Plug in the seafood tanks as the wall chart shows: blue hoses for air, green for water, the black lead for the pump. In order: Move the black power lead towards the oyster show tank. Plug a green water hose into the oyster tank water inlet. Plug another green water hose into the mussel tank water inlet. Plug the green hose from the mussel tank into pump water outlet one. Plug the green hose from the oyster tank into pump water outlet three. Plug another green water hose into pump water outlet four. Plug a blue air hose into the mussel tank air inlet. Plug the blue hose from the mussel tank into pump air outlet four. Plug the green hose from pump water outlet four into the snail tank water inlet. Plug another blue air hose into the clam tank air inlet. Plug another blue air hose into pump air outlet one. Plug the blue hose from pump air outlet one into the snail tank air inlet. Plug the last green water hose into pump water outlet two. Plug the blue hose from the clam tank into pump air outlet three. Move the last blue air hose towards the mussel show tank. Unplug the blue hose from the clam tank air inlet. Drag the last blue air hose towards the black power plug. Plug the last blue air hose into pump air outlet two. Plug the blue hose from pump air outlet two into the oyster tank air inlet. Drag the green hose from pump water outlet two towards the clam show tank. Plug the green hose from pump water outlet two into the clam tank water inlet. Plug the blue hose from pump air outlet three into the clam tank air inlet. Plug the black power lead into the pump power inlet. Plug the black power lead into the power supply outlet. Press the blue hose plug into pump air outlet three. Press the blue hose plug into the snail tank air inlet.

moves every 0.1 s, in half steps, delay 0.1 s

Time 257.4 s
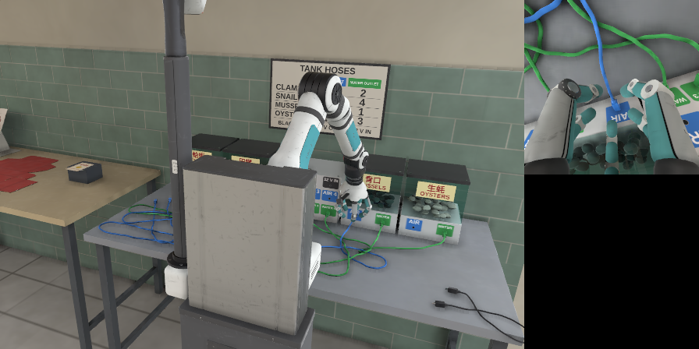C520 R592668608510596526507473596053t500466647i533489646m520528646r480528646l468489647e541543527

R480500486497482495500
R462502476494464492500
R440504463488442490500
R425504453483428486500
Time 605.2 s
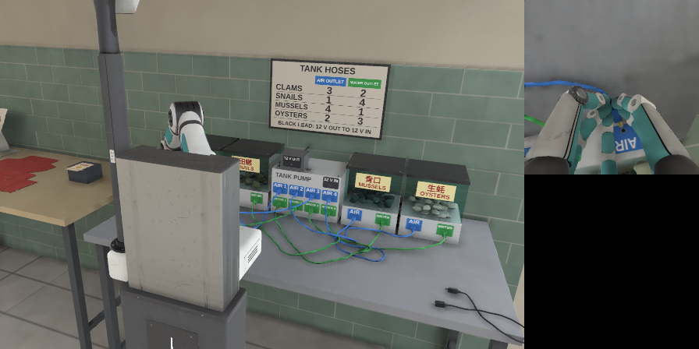C520 R416680674509597523505476597015t500482643i511498646m512511647r488504646l495494645e443573576

R505500512
R505500509
R503490505504500498500
R503484500507500498500
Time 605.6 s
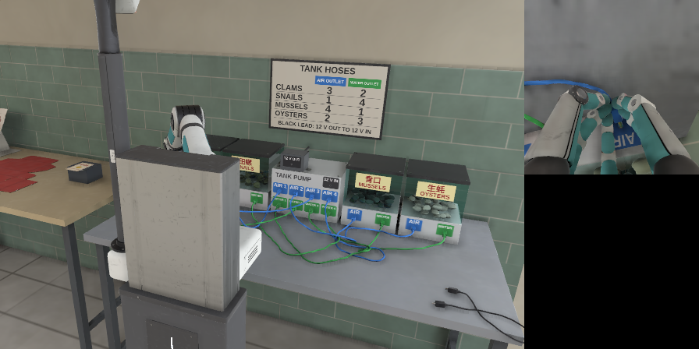C520 R418680680509597524507476597015t500482643i511498646m512511647r488504646l495494645e444576577

R501478498511500496500t500505498i481504489m485485489r516490490l513509491
R502476501514500496500t500506497i479505487m484483487r518488488l515510489
R502480504517500496500t500508495i477506485m482481484r519486486l517511487
R503486505515500494500t500510495i476507484m481481483r519486485l518512486
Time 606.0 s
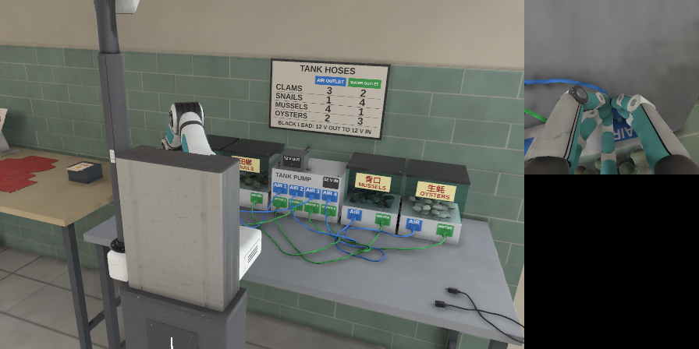C520 R418678679511595529506470595015t500482644i511497647m512510648r488503646l496494645e443572575

R503488505510500498500
R503490505506500500500
Ri478508484r519487485l514511488
hold
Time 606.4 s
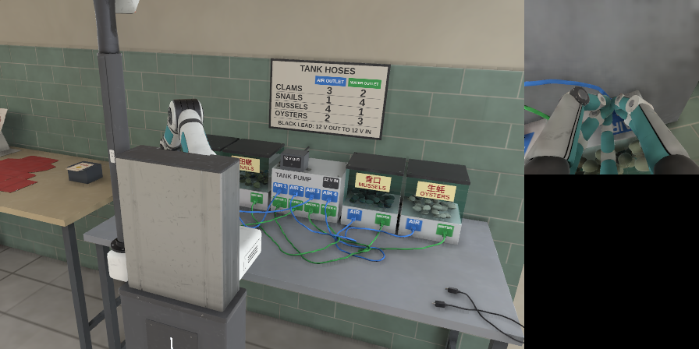C520 R419677680513593535505464593010t500484643i509497646m510507646r489502645l499495643e443570574

R502496501
hold
R502496501507500498500t500494504i501500501m498502501r504508502l489502504
R502494501515500494500t500498504
R503494503518500494500t500502503m498502500r505507501
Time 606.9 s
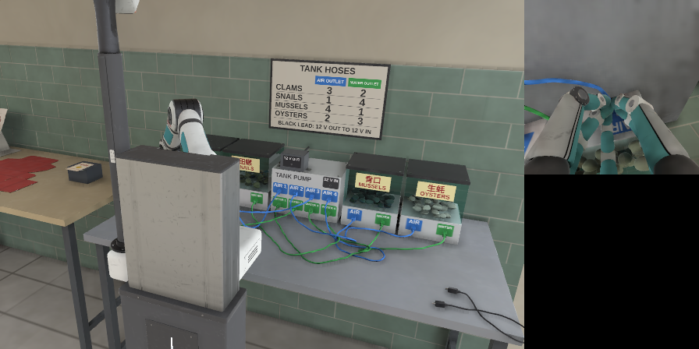C520 R419677680514592537505462592012t500483644i509497646m509508647r488502646l499494643e442570574

R504494508514500496500t500503501
R505498509t500502499i496502498m497496498r505497498l500502500
R505498509t500507496i487505493m491488493r509488493l512505494
R507498511t500502500i502500499m500499499r500500499l499500500
